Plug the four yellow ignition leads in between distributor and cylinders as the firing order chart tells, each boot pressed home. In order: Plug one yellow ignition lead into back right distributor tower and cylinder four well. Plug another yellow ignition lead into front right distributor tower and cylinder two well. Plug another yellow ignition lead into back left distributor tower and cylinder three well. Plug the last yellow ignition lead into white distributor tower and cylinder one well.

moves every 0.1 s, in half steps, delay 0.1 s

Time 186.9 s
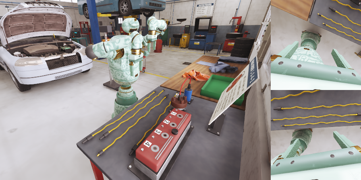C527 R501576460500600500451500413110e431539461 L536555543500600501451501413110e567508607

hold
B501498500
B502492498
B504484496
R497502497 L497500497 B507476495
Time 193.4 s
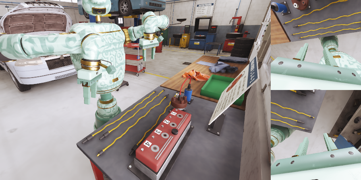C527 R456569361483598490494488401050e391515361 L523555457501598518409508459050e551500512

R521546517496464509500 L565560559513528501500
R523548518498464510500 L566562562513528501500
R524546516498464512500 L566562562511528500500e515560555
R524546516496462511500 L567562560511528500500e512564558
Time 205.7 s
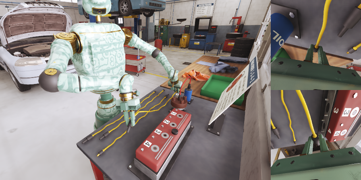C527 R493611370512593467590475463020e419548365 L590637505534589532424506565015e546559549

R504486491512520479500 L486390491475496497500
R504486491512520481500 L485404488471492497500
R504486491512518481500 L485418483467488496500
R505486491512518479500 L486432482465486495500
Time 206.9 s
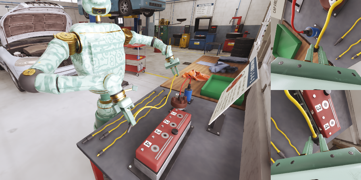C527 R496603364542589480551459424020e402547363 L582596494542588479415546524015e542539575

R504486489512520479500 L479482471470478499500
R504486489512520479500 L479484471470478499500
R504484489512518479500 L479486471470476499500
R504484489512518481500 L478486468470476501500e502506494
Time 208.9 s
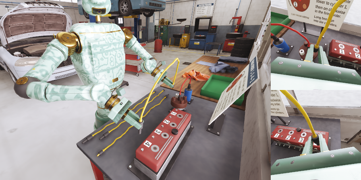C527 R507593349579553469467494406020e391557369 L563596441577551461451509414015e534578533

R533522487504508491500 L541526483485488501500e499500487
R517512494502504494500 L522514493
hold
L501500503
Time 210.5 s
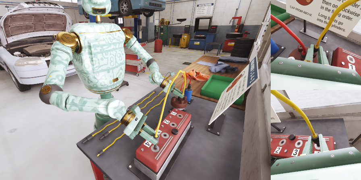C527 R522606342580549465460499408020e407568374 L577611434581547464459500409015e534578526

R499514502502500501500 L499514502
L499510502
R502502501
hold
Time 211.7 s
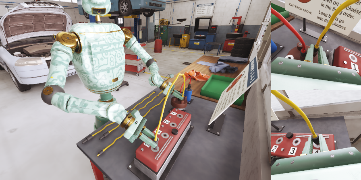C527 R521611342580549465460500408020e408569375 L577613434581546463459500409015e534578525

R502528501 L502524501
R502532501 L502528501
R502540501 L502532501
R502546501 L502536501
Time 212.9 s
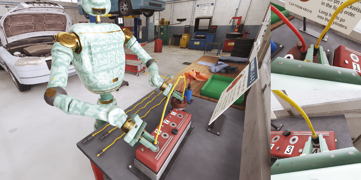C527 R521615342580548465460500408020e408572377 L577615434581546464459500409015e533579525

L501504503501500503500
hold
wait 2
R500500500500500500500 L500500500500500500500
hold
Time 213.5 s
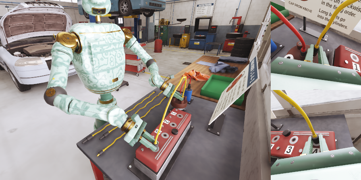C527 R521615342580549465460500408020e408572377 L577615434581547464459500409015e533579525

hold
hold
R502500501500500500514 L502500501500500500510
hold
hold
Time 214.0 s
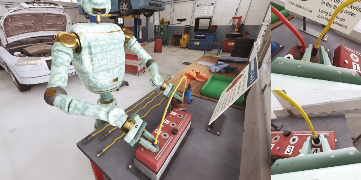C527 R522615342580549465460500408034e408572377 L577615434581547464459500409025e533579525

L499500502
hold
hold
R479488511499500502500 L479488511
R458476520 L455476523502500501500
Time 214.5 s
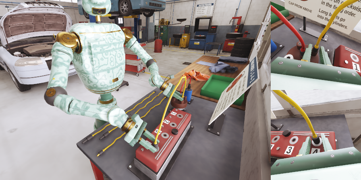C527 R521615342580549465460500408034e409572377 L577615434581547464459500409025e533579525

R440462528500496504500 L434458532507504503500
R430454533498494510500 L422450536516510504500e494506532
R424452535495490518500 L425452533522518504500e501500526
R424450537496486522500 L437458531528522504500e503498520
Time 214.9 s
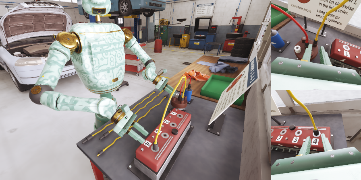C527 R508607348578553466462497407034e396568374 L563606440577551463454506411025e531581531

R421452538496484526500 L454474531532524506500e509494516
R422452536496482528500 L471490532532524506500
R428464532495482530500 L483502532531522508500
R436476527495482530500 L492510531531522508500
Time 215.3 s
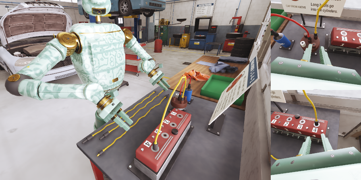C527 R492597355571565473475487404034e382553369 L554602447568563463439521424025e533580536

R449492521495482530500 L499514532531524508500
R458504516495482530500 L500516532529524507500
R466514510495482530500 L502516533529522507500
R469520507495482530500 L502518533531522508500
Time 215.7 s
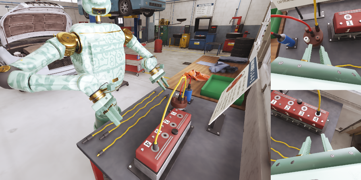C527 R482596359559578478491479403034e377544367 L553605454558574467426532441025e537575541

R472524506495482530500 L502518533531524508500
R473526504493482529500 L502520533529524507500
R474528505493484529500 L503520536529522507500
R474526505493484529500 L503518536530522505500
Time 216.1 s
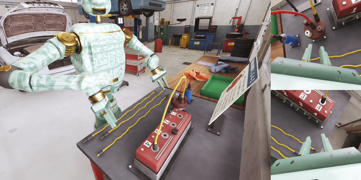C527 R476601360544588480509474404034e379544366 L554609461549583475416539463025e540571544

R475526503493484529500 L503518536532524506500
R475526503495482530500 L503518536531524508500
R475526503495482530500 L506518534529522507500
R475528503493484529500 L505518536529522507500
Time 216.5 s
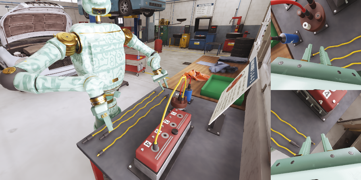C527 R471607361527594481527473407034e383545366 L555612468541590487409540487025e542567546

R475528503493484529500 L505520536531522508500
R476528501493484529500 L505522536531524508500
R474530501493484529500 L507524537530524505500
R476532501493482529500 L509526538530524505500
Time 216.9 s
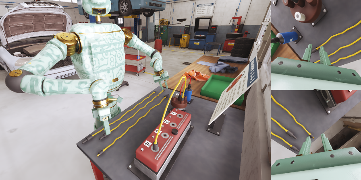C527 R465613361509597478543476413034e388548365 L556617476535594501407535512025e544565547

R477534500493482529500 L512528537529522507500
R477538498493484529500 L512532537531522508500
R478540496493484529500 L514534537529522507500
R480540497494484528500 L515536538530524505500
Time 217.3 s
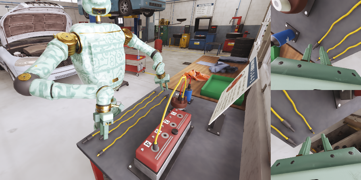C527 R460621361492596473559483421034e394551366 L558623484531594516409525534025e544564547

R479540498494482528500 L515538538530524505500
R479540498493482529500 L514538537529522507500
R480540497494484528500 L514534535528520506500
R484534496495486524500 L514530531526520506500
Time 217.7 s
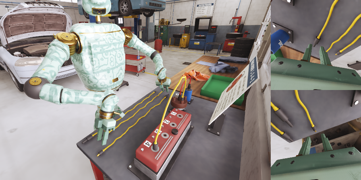C527 R456630360476591466571493430034e400556367 L562631492530590531416511553025e544565545

R485528499497488520500 L511524526520516503500
R489520500497492514500 L507518520515512501500
R494510500497496507500 L505508510508506501500
hold
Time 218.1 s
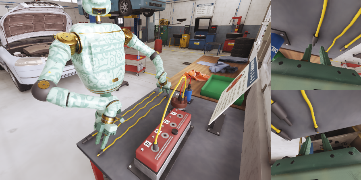C527 R454635360467587462576500436034e405560369 L564636497532586539422500562025e543567544

L500498500
hold
R500500500500500500493 L500502500500500500506
R503508499 L501510498500502500500
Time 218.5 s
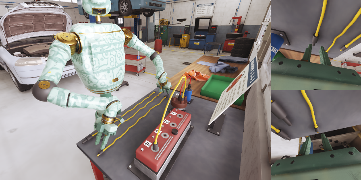C527 R454635360467586461577500436030e405560369 L564636497532586540422500562025e543567544

R504518495501498498500 L502518494498502499500
R505528493 L502526494498502499500
R505532493501498498500 L504532495
R503534497 L503534497
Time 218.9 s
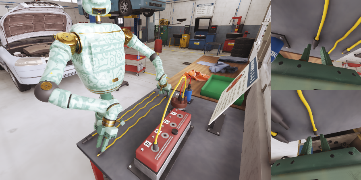C527 R455640359468586461577500436027e406562370 L564641496532586539423500564031e542569543

R501530498 L501530498
R499522502 L498522499
R499514502 L498514499
L500508500
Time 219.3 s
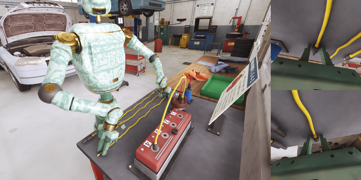C527 R455646358468587461577500437027e408565372 L565646495532586539423500564031e540571540

R500502500
hold
hold
R500502500500500500473 L500504500498500499468
hold
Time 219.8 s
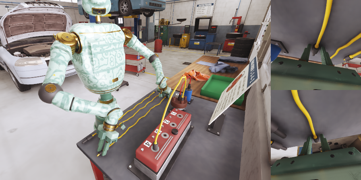C527 R455646358468587461577500437028e408565372 L565647495532586539423500564032e540571540

hold
hold
hold
hold
R501478503501500496500 L499476497496500500500
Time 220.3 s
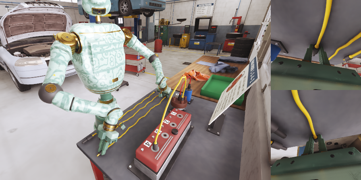C527 R455646358468586461577500437015e408565372 L564647495532586539423500564020e540571540

R500452504503502493500e477468481 L495448496489500500500
R500424506504502489500 L489416496487500501500
R498408510505504487500 L484398496484498502500
R498402510504504484500 L485390494482498502500
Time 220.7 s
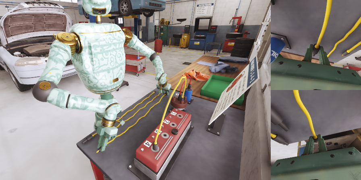C527 R455637359473589463577497436015e404560369 L563637494532589533423504564020e542567545

R501402509504504484500 L486392492480496503500
R501404509507506481500 L482402485475494503500
R502408507509510478500 L481412478468492505500
R502426505508512473500 L480428475466490506500
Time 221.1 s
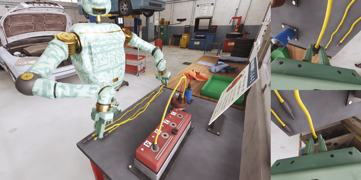C527 R455617361483593466574489434015e395549365 L560615492531593519421514560020e546557554

R505440504509514471500 L480440473464488505500
R506450500510514469500 L482450469464488505500
R506454500510514469500 L483454466464488505500
R509458499510514469500 L482458459464486505500
